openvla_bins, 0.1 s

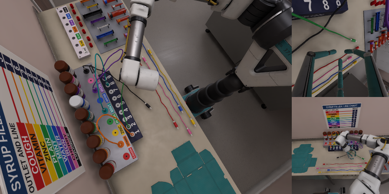R -49 -143 777, -19 -27 94, 36 -91 -19, 32, tips 0 -23 200, 20 11 200, -20 11 200. Base. Camera 784, 7 -26 -96

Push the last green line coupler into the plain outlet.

117 118 133 135 123 156 47 128 128 128 128 128 128 128 128 128 128 128 128
